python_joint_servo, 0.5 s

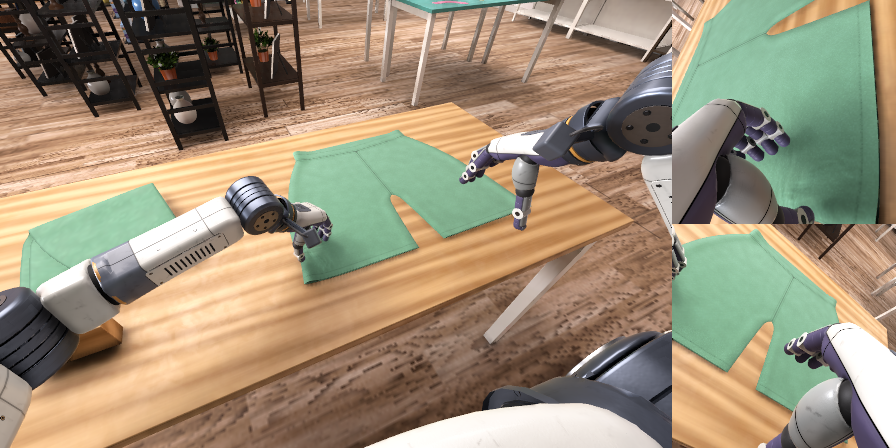R joints -10 65 49 138 78 -102 27, 357 -397 231, 0 0 -100, 100 0 0, 96, tips 15 -12 123, 21 106 124, 4 106 125, -13 107 122, -28 104 102. L joints 68 9 -81 87 57 -58 18, 529 -142 33, 1 -1 -100, -50 86 -1, 60, tips 15 -9 124, 21 -84 125, 4 -84 125, -13 -85 122, -28 -87 109. Torso joints 635. Base. Head -22 47. Camera 124 -31 547, 63 -26 -73, -38 -92 0
right.servo_j([-0.173, 1.127, 0.853, 2.403, 1.355, -1.778, 0.477])
right.gripper.move(0.096)
right.move_thumb(0.015, -0.012, 0.123)
right.move_index(0.021, 0.106, 0.124)
right.move_middle(0.004, 0.106, 0.125)
right.move_ring(-0.013, 0.107, 0.122)
right.move_little(-0.028, 0.104, 0.102)
left.servo_j([1.188, 0.165, -1.407, 1.512, 1.000, -1.006, 0.306])
left.gripper.move(0.060)
left.move_thumb(0.015, -0.009, 0.124)
left.move_index(0.021, -0.084, 0.125)
left.move_middle(0.004, -0.084, 0.125)
left.move_ring(-0.013, -0.085, 0.122)
left.move_little(-0.028, -0.087, 0.109)
torso.move(0.635)
base.move(0.000, 0.000, 0.000)
head.move(-0.391, 0.816)

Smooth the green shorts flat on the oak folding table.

left.servo_j([1.184, 0.148, -1.410, 1.495, 0.993, -1.001, 0.306])
left.gripper.move(0.072)
left.move_thumb(0.015, -0.003, 0.124)
left.move_index(0.021, -0.090, 0.125)
left.move_middle(0.004, -0.090, 0.125)
left.move_ring(-0.013, -0.091, 0.122)
left.move_little(-0.027, -0.092, 0.108)
